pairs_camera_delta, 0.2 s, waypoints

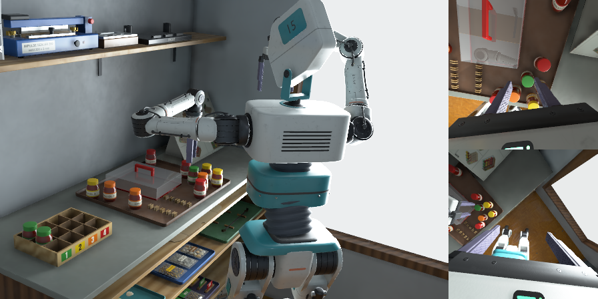R 213 -255 1991, -8 94 33, 97 -1 25, 128. L -139 32 2002, -8 94 32, 16 -31 94, 62. Base. Camera 1679, 8 -94 -33

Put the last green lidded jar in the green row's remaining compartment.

R: position x=+0 y=+0 z=+0 rotation rx=-0.1 ry=+0.0 rz=+0.0 | L: position x=+8 y=+7 z=+14 rotation rx=+0.6 ry=+0.6 rz=-0.2 | base forward=+0 left=+0 turn_left=+0.0
